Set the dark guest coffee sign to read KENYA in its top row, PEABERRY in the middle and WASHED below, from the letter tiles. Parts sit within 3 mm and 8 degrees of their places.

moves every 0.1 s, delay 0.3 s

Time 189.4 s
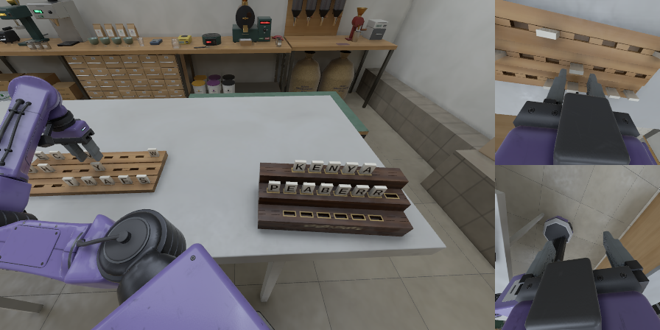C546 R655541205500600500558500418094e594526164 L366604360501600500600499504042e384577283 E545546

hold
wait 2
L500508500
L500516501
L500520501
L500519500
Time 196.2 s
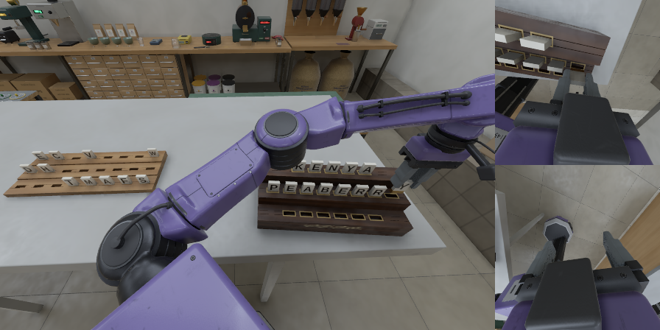C546 R655541205500600500558500418094e594526164 L594590323500600500600500496029e512551318 E545546

hold
hold
hold
hold
L500500500
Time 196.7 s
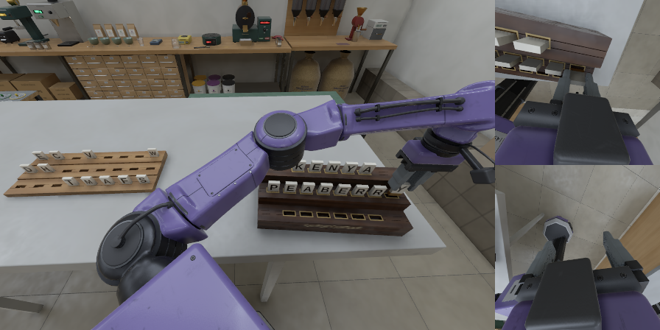C546 R655541205500600500558500418094e594526164 L594592323500600500600500495029e511552319 E545546

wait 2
L500501500
L500502501
L500504501
L500505501
L500506500
L500506500
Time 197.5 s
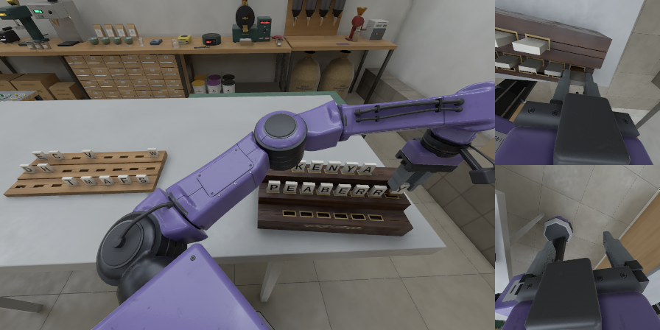C546 R655541205500600500558500418094e594526164 L594592323500600500600500495029e512552319 E545546

L500506500
L500506500
L500506500
L500506500
L500505500
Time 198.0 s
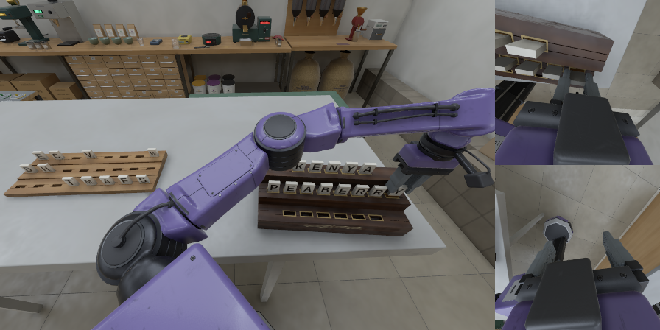C546 R655541205500600500558500418094e594526164 L594595323500600500600500495029e512553320 E545546

hold
hold
hold
L500500500
hold
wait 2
